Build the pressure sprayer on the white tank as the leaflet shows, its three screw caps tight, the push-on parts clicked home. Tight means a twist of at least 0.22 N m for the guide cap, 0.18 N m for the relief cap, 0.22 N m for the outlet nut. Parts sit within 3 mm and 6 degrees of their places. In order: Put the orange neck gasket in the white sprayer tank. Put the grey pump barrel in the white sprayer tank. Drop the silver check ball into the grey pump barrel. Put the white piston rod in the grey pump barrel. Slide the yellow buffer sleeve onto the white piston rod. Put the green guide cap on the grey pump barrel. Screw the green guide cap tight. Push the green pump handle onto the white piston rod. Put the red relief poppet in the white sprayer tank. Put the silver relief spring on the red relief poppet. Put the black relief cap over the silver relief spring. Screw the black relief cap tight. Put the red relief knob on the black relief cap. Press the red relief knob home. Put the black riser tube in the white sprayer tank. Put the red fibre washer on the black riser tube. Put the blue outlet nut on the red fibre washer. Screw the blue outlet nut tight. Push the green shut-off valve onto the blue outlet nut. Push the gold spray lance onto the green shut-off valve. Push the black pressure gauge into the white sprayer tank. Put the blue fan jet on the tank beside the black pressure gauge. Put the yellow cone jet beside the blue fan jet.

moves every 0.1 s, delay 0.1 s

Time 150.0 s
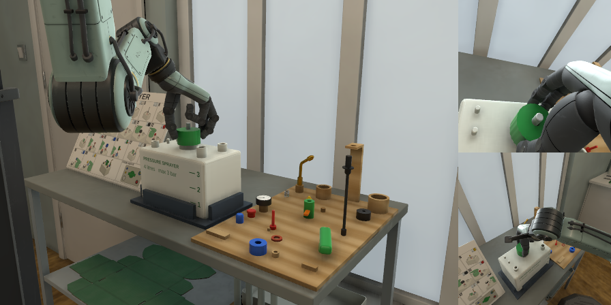C514 R472551501494599516595500532052t519521649i531591650m508592650r486551568e451517395

R498500501499541500500
R498500501499540500500
R499499501499525500500
R499499500
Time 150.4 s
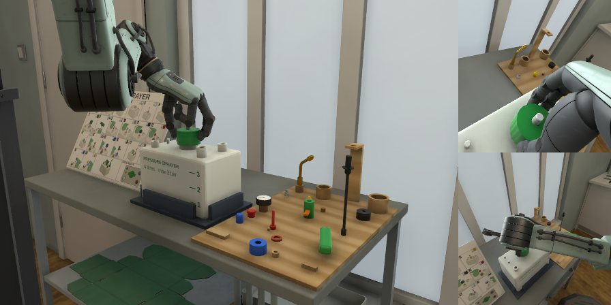C514 R472551501505599516596500472052t519521649i531591650m508592650r486551568e447511412

hold
hold
hold
hold
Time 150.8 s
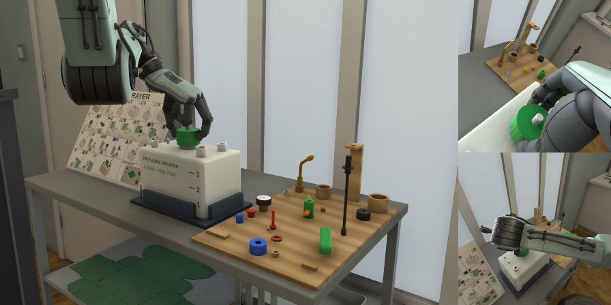C514 R472551501506599515594500465052t519521649i531591650m508592650r486551568e447510415

Rt501508499i499496499m500496499
R500500500500499500500t500499500i500499500m500499500
Ri500501500m500501500
R499499500500499500500t500499500
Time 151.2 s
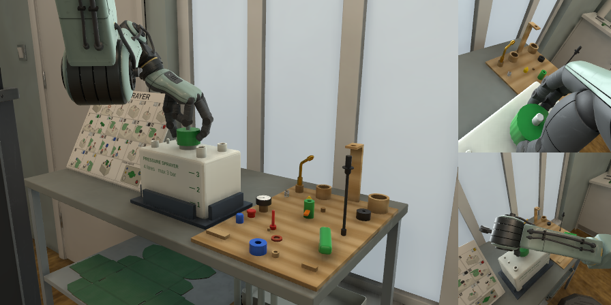C514 R472551501505599515594500466053t518520649i531592650m508593650r486551568e447510415

R499500500500498500500i500501500m500501500
R500500500500496500500t500499500i500501500m500501500
R500500499500488500500t500497500i500503500m500503500
R501500499500479500500t500497500i500504500m500504500
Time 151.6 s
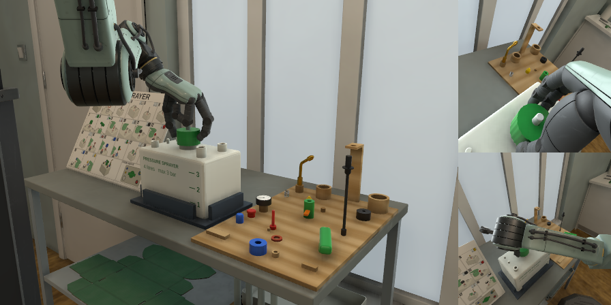C514 R471551502505599515595500469056t519519649i531594650m508595650r486551568e447511414

R501500499500469500500i500502500m500502500
R501500499500462500500m500499500r500499505
R502500498501461500500t501499500r500499506
R502500499501463500500r500499507
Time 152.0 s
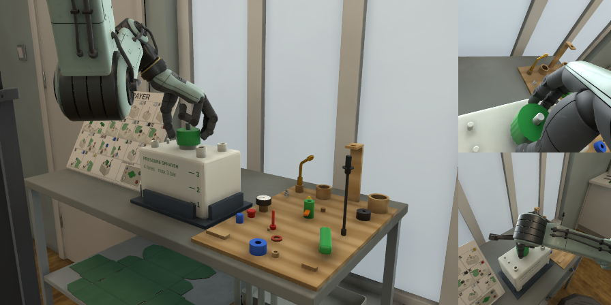C514 R471551501498599515599500513062t518517649i531597650m508597650r486550569e449515401

R502500500501465500500r500499506
R501500500501467500500r500499505
R501500500501468500500r500499504
R501500500500469500500
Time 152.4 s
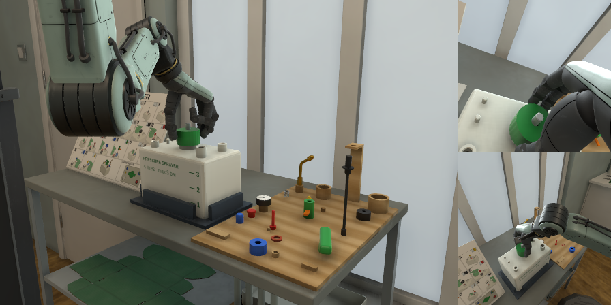C514 R472551501490599512578500563061t519516649i531597650m508596650r487549578e452518389

R501500500500470501500r500500501
R501500501501470501500
R502500501501470500500
R502500501500470500500
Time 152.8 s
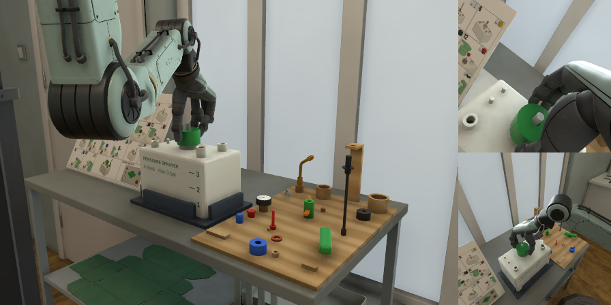C514 R472551501485599506541500591061t519516649i531597650m508596650r487548580e454518387

R501500501500469501500
R501500500500468501500
R501500501500466500500
R500500501499464500500
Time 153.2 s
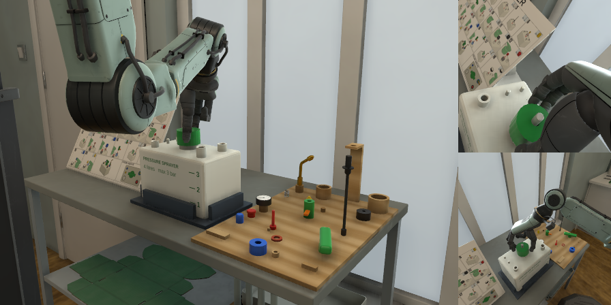C514 R472551501484599499494500600062t519516649i531597650m508596650r487548580e459517393

R500500501499462500500
R500500501500460500500
R500500501499458500500
R500499501499455500500
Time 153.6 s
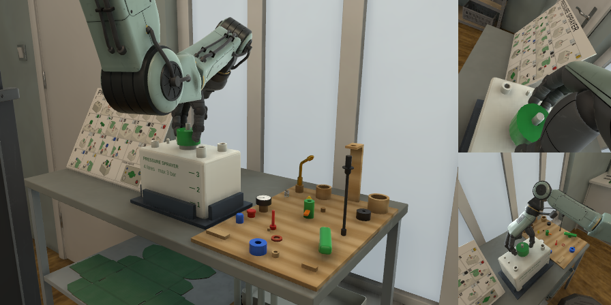C514 R472551501488599491440500580062t519516649i531597650m508596650r487548580e467512408

R499499502499454500500
R499500501499456500500
R499499500499471500500
R499499500499489500500
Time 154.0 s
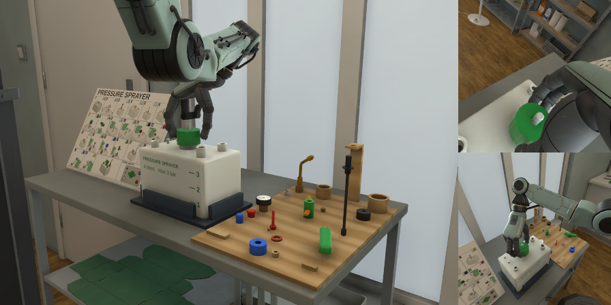C514 R472551501496599485403500525062t519516649i531597650m508596650r487548580e474501428

hold
hold
Rt500501500i500499500m501499500
R500500500500501500500t500505500i500495500m501496500
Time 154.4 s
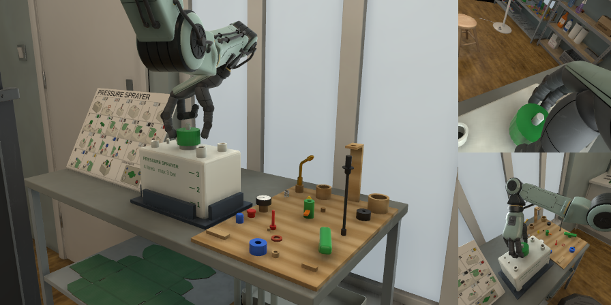C514 R472551501498599484401500515062t519516649i531597650m508596650r487548580e474498431

R500500500500502500500m500495500
Rt500505500i500495500m500495500
R500500500500502500500t500499500i500499500m500499500
R501500500500504500500t501505499i499497499m500498499r500500499
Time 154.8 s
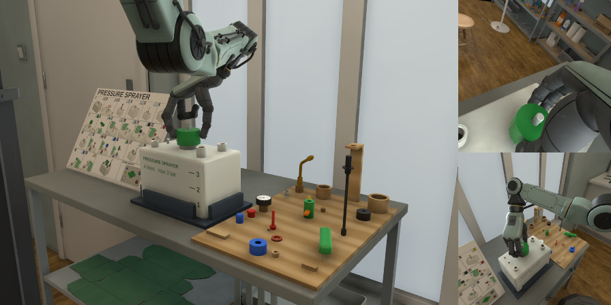C514 R472551501497599484401500517054t519520649i531593650m508593650r487548580e474499430

R501500500500512500500t501512498i499495499m500495498r500500496
R501500499500522500500t501516498i499492499m499493498
R501500499500533500500t501514498r500500496
R501500499500541500500t501515498i499491499m500492499r500500497
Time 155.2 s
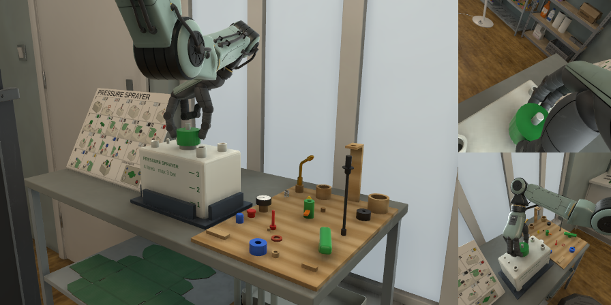C514 R472551501495599485406500535052t520521648i531592650m508592649r487548576e473502425

R501500498501543500500r500500497
R501500498501543500500r500501497
R501500498500541500500
R500500498500539500500r500501497
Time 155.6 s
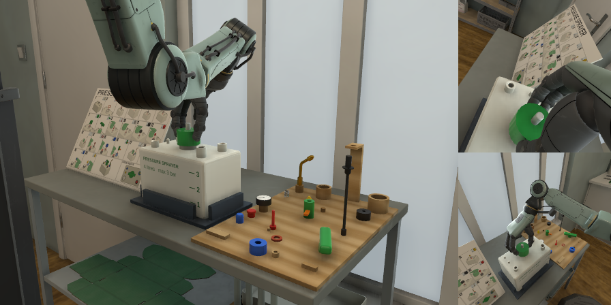C514 R472551501486599491446500584052t519521649i531592650m508592650r487549573e467512407

R500500498500537499500
R500500499500534499500r500501497
R500500499500532500500
R500500499500531500500
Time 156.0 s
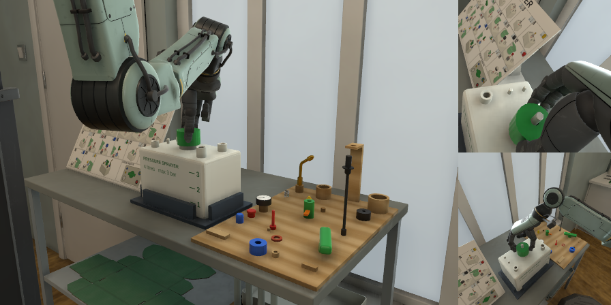C514 R472551501484599499499501600052t519521649i531592650m508592650r486550569e459517393

R499500499500531500500r500502499
R499500499500530499500
R499500499500530499500
R499500499500530500500
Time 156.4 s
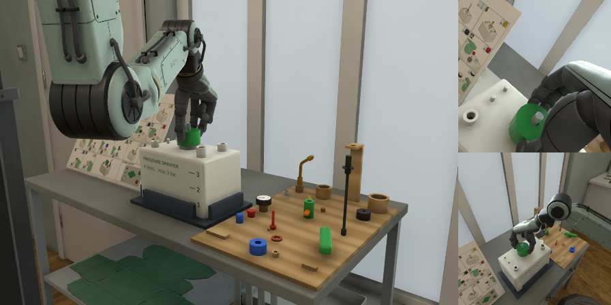C514 R472551501486599507545500589052t519521649i531592650m508592650r486552567e454518387

R499500499500530500500
R499500499500531500500
R499500499500533500500
R499500500500534500500
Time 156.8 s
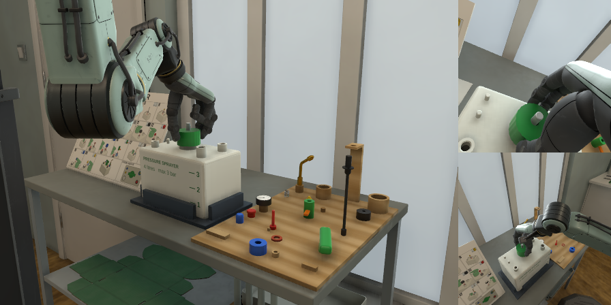C514 R472551501491599514584500554052t519521649i531592650m508592650r486552567e452518391

R499500500500536500500
R499500500499538500500
R499500501499540500500
R499500501499542500500
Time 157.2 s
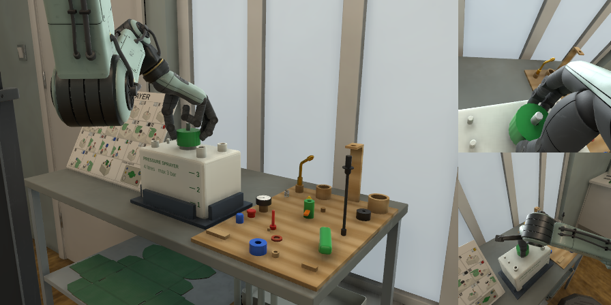C514 R472552501498599517600500508052t519521649i531592650m508592650r486552567e449515401

R499500500499531500500
R500499500499514500500
hold
hold
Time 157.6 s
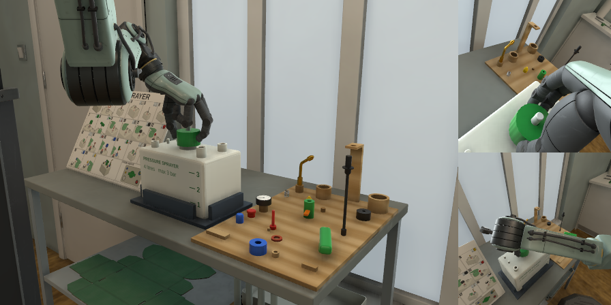C514 R472552501506599515594500465052t519521649i531592650m508592650r486552567e447510415

R500500500500499500500t501511499i499494500m500495499
Rt500503500i500498500m500499500
R500500500500498500500t500499500i500501500m500501500
R500500500
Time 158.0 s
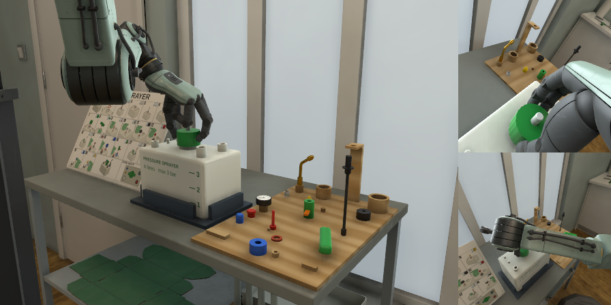C514 R472552501506599515594500465053t519520649i531592650m508592650r486552567e447510415

R500500500500498500500i500501500m500501500
R500500500500496500500t500499500i500501500m500501500
R500500499500488500500t500497500i500503500m500504500
R501500499500479500500t500496500i500503500m500504500
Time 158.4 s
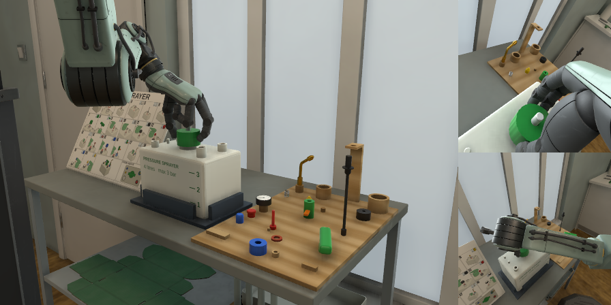C514 R472552501505599515595500469056t519519649i531593650m508594650r486552567e447511414

R502500499500469500500r500500501
R502500499501462501500t500499500m500500499r500498505
R502500499501461500500m500499500r500499506
R501499499501463500500r500499506
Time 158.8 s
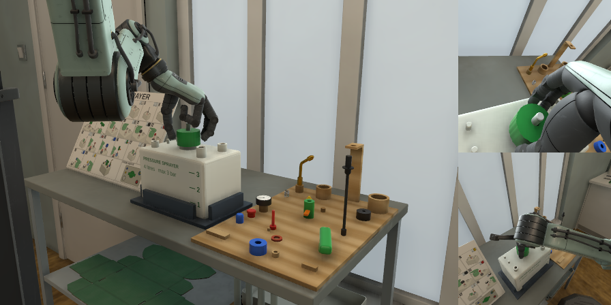C514 R472552501497599515599501513062t519515649i531596650m508597650r487552569e450515400

R501500500501465500500r500499506
R501500501501466500500r500498505
R501500501500468500500r500498504
R501500500500469500500
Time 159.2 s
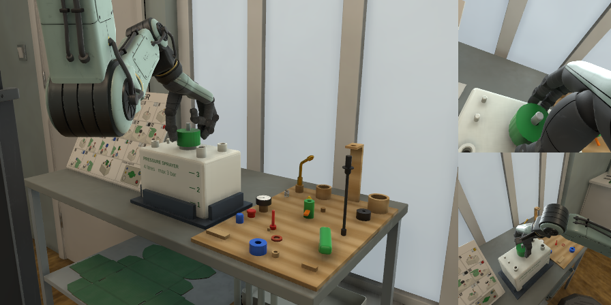C514 R472552501489599511574500568062t519516649i531596650m508596650r487549578e453518387

R501500500501470501500
R502500501501471501500
R502500501500470500500
R501500501500469500500
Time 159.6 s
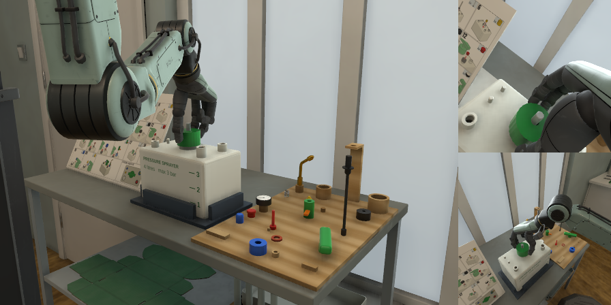C514 R472552501485599506541500591062t519516649i531596650m508596650r487548579e454518387

R500500501500469501500
R500500501500468501500
R501499501500466500500
R501500501500464500500
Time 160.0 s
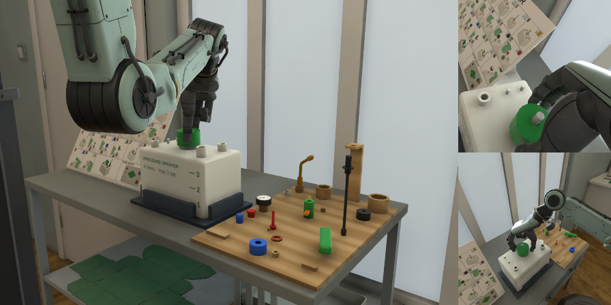C514 R472552501484599499494500600062t519516649i531596650m508596650r487548579e459517394

R500500502500462500500
R500500502499460500500
R500500501499458500500
R499500501499456500500
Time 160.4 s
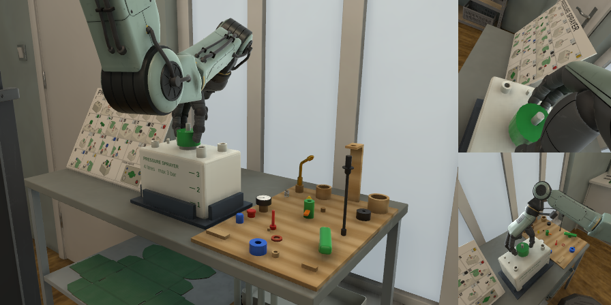C514 R472552501488599491440500580062t519516649i531596650m508596650r487548579e467512408

R498499501499455500500
R498499501499456500500
R499499500499470500500
R499499500499488500500
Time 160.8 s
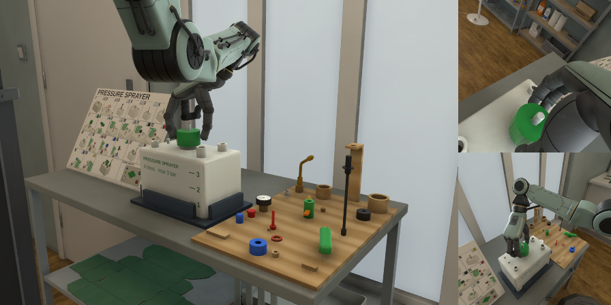C514 R472552501496599485403500525062t519516649i531596650m508596650r487548579e473501428

hold
hold
hold
R500500500500501500500t500501500i500499500m500498500
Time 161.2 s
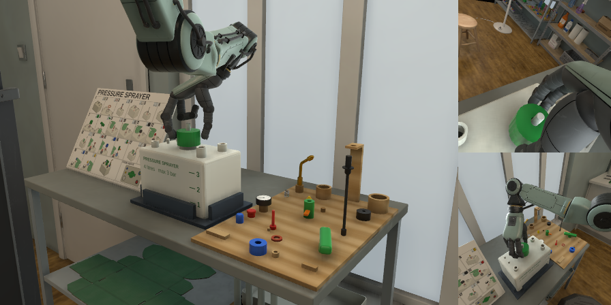C514 R472551501498599484401500514062t519516649i531596650m508596650r487548579e474498431

R500501500500502500500t500505500i500495500m500495500
Rm500495500
R500500500500501500500t500505500i500495500m500494500
R501499500500502500500t500499500i500498500m500500499
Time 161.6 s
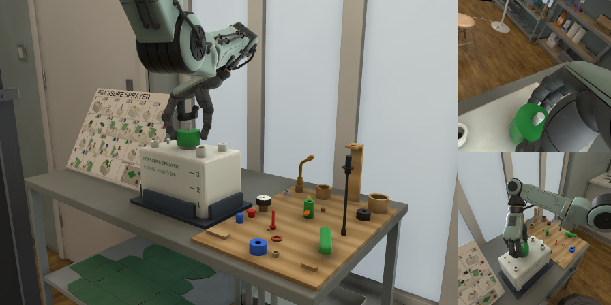C514 R472552501497599484401500516055t519519649i531593650m508593650r487548579e474499430

R501499500500505500500t501505499i499497499m500497499
R501500500500512500500t501511498i499495499m500494498r500500497
R501500499500521500500t501516498i499492499m500492498r500500496
R501500498500531500500t501514498
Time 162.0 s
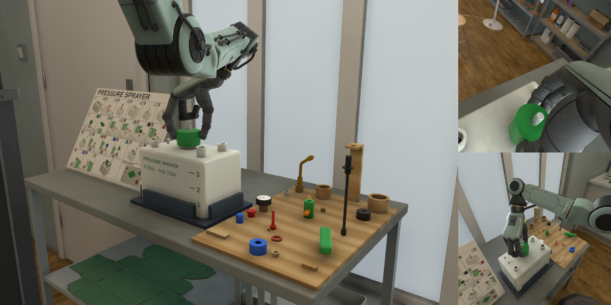C514 R472552502495599485405500530052t519520648i531591650m508592650r487548578e473502425

R501500498500539500500t501515498i499491499m500491498r500500497
R501500498500543500500r500500497
R501500498500543500500r500500497
R500500498500541499500r500501497
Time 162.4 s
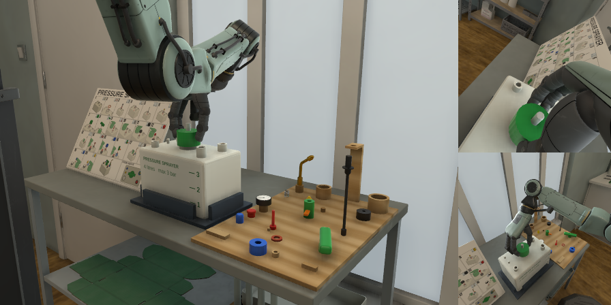C514 R472552501488599488431500573051t518521648i531591650m508592650r487548574e469510412

R500500498500540499500r500501497
R500500498501537500500
R500500498501534499500t503515498r500501497
R499500499500533499500
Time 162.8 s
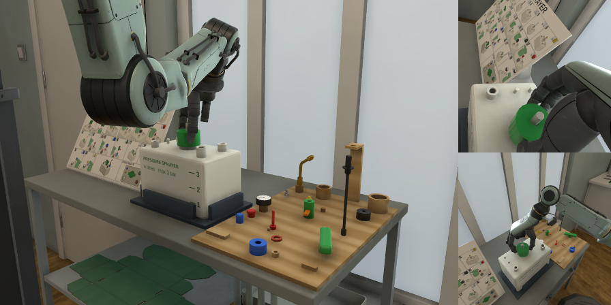C514 R472552501484599497485500599051t518521648i531591650m508591650r487549570e460516396

R499500499500532499500
R499500499500530499500r500502499
R499500499500529500500
R499500499500529500500
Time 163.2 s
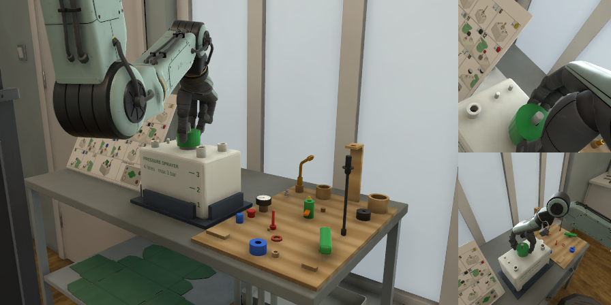C514 R472552501485599505534500594051t519521649i531591650m508591650r487551568e455518387

R499500499500530499500
R498500499500530499500
R498500500500531500500
R499500500499532500500
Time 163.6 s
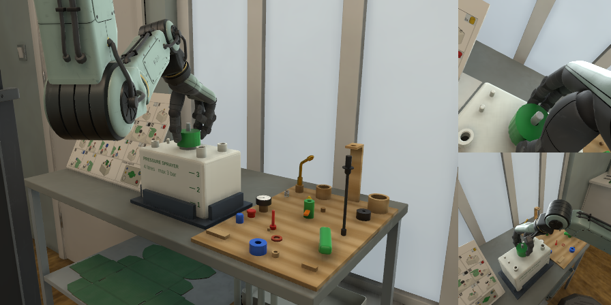C514 R472552501489599512572500570051t519521649i531591650m508591650r487552567e453518387

R498500500499533500500
R498500500499536500500
R498500501499530499500
R499499501499515499500
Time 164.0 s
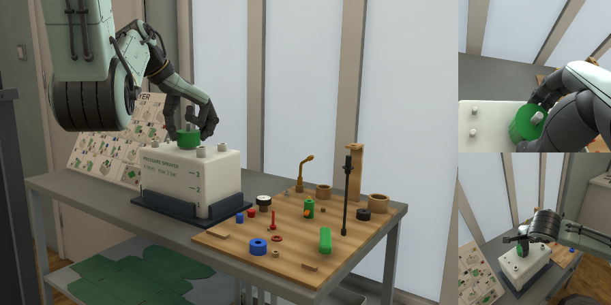C514 R472552501496599516598500520051t519521649i531590650m508591650r487552567e450516399

hold
hold
Rt503512499i499494499m500494499
R500500500500499500500t501505500i500498500m500498500
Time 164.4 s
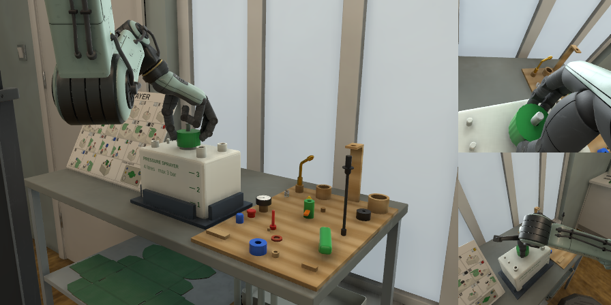C514 R472552501498599516599500512051t518521649i531590650m508591650r487552567e449516400

Rt499500500i500501500m500501500
R500500500500498500500t500499500
R500500500500497500500i500501500m500501500
R500500500500496500500t500499500i500501500m500501500
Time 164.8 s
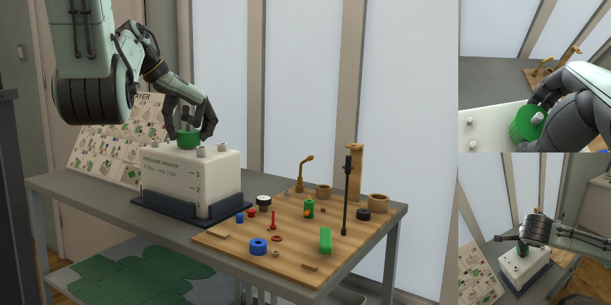C514 R472552501498599516599500514055t518519649i531592650m508593650r487552567e450516400

R500500500500489500500t500498500i500503500m500503500
R500500500500479500500t500496500i500504500m500504500
R501500499500472500500t500497500r500500501
R502500499500467500500t500499500m500501500r500498505
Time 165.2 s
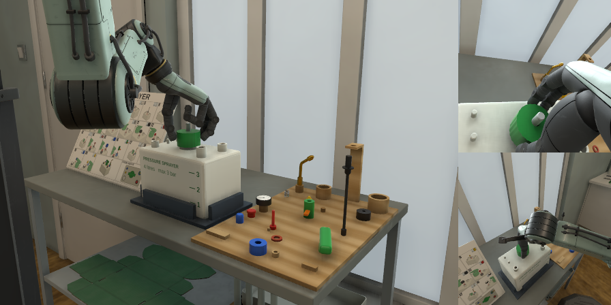C514 R472552501495599515595500532060t518517649i531595650m508596650r487552567e451517395

R502500500500467500500t501501500r500499506
R501500500501468500500i499500500m500499500r500499506
R500500500501469501500r500499506
R501500501500470501500r500498505
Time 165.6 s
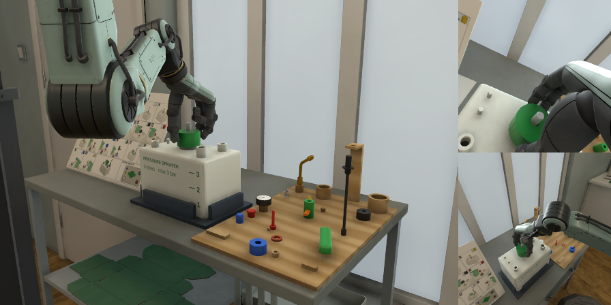C514 R472552501488599510564500577061t519516649i531596650m508596650r487550574e453518386

R501500501500470500500r500498504
R501500500501476500500
R501499500501488500500
Rr500500501
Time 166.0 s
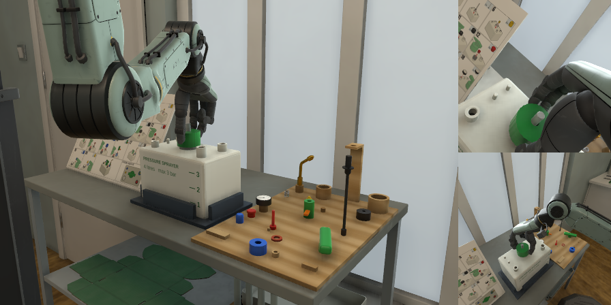C514 R472552501485599505530500595061t519516649i531596650m508596650r487548579e455518387

hold
hold
R500501500500501501500t500503500i500497500m500497500
Rt500505500i500495500m500495500
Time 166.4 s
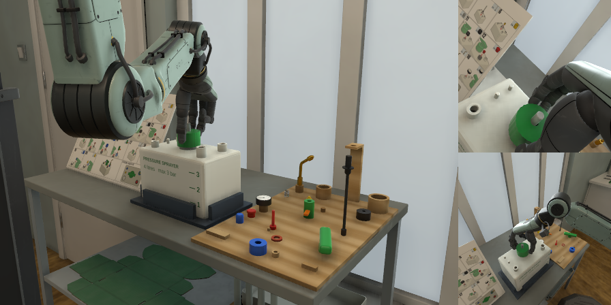C514 R472552501485599505529500596061t519516649i531596650m508596650r487548580e455518387

R500500500500502500500i500495500m500495500
Rt500504500i500494500m500495500
R500500500500502500500i500498499m500498499
R500500499500505500500t501511498i500495499m500495498r500501497
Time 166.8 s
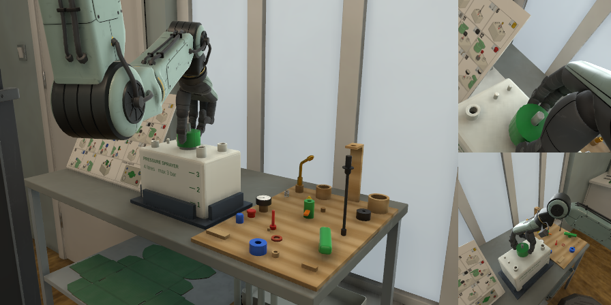C514 R472552501485599505531500595054t519519649i531592650m508592650r487548580e455518387

R499500499500514500500t502518497i499492499m500492498r500500496
R499499499500524500500t502519497i499491499m500491498
R499499499500529500500t503520497i499490499m499490498r500500497
R499500499500530500500m499489498r500500497
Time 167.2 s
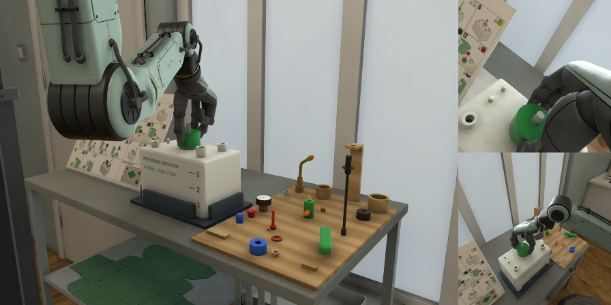C514 R472552501486599508550500586051t518521648i531591650m508592650r487548576e454518386

R499500499499530500500i498490498r500500497
R499500499499530500500t506519497m500489497r500501497
R500499499500521499500t507519497r500501497
R500499499500509499500
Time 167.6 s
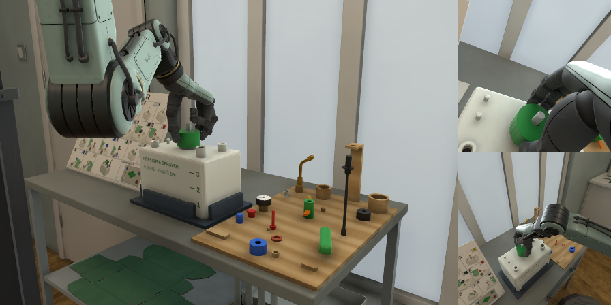C514 R472552501491599514585500553051t515521648i532590650m508592650r487549572e452518390

Rt510520497r500501497
hold
Rt510517498i498491499m499490498
Rt504507499i499496499m499496499r500500501
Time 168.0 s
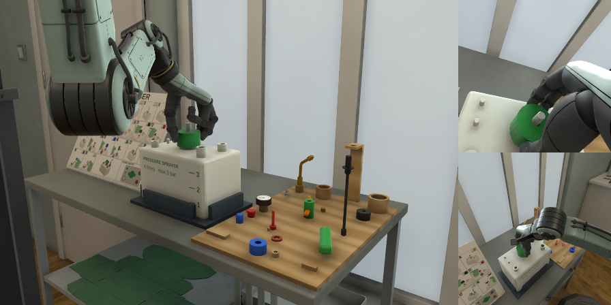C514 R472552501492599514586500550051t514521648i532590650m509592650r487550569e452518391

Rt499500500i500501500m500501500r500499502
Rt500499500
Rm500501500
Rt500499500i499500500m500501500
R500500500t500498500i500502500m500502500
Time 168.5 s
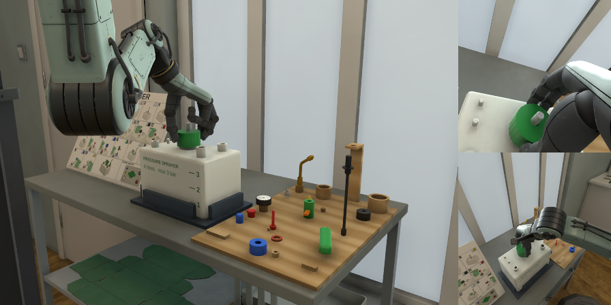C514 R472552501492599514587500549055t514519648i532592650m509594650r487549571e452518391

Rt501494500i500506500m500505500r500500502
Rt503494500i499508500m500506500r500499505
Rt504496501i499505500m500504500r500499506
Rt504498501i499501500r500499506
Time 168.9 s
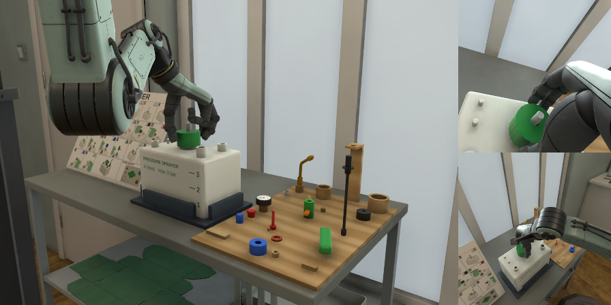C514 R472552501492599514587500549066t516514648i531599650m509599650r487549574e452518391

Rt503500500r500500504
R500499500
R500491500
R500482499r500500501
